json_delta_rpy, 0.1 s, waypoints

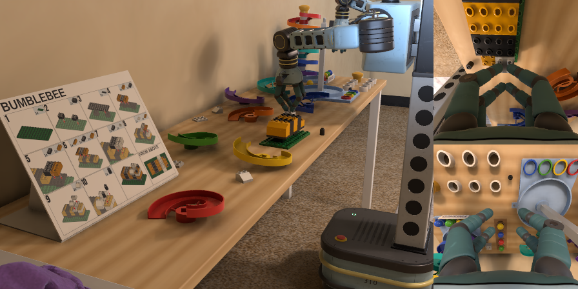R 308 -393 189, 2 1 -100, 0 100 1, 40, tips 18 -28 131, 19 28 131, -19 27 131, -19 -27 131. L 285 364 93, -4 -16 -99, 100 -6 -3, 5, tips 18 9 131, 19 -12 131, -19 -6 130, -19 6 130. Base. Camera -230 2006 492, 41 -86 -30, -90 -43 0

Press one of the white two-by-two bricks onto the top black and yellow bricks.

{"right": {"position": {"x": 0.0, "y": -0.2, "z": -0.4}, "rotation": {"roll": 0.0, "pitch": 0.1, "yaw": 0.2}, "grip": 0.36, "thumb": {"thumb_x": 0.0, "thumb_y": -1.0, "thumb_z": 0.7}, "index": {"index_x": 0.0, "index_y": 0.5, "index_z": -0.2}, "middle": {"middle_x": 0.0, "middle_y": 0.3, "middle_z": 0.1}, "ring": {"ring_x": 0.0, "ring_y": -0.1, "ring_z": -0.1}}, "left": {"position": {"x": -0.1, "y": 0.1, "z": -0.6}, "grip": 0.00, "thumb": {"thumb_x": -0.1, "thumb_y": -7.1, "thumb_z": -3.1}, "index": {"index_x": 0.0, "index_y": 11.1, "index_z": -4.0}, "middle": {"middle_x": 0.0, "middle_y": 6.8, "middle_z": -3.3}, "ring": {"ring_x": 0.0, "ring_y": -6.6, "ring_z": -3.2}}, "base": {"forward": -0.1, "left": 0.0, "turn_left": 0.0}}
